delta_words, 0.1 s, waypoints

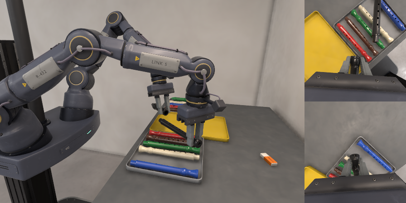R 131 295 516, 0 100 0, -87 0 -50, 21. L 52 291 768, 16 94 -30, -88 0 -47, 29. Camera 401, 0 30 95, 100 0 0

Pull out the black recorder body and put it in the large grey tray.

R left 1 down 13 ccw 14 close 21 L right 41 down 9 away 99 ccw 11 close 28
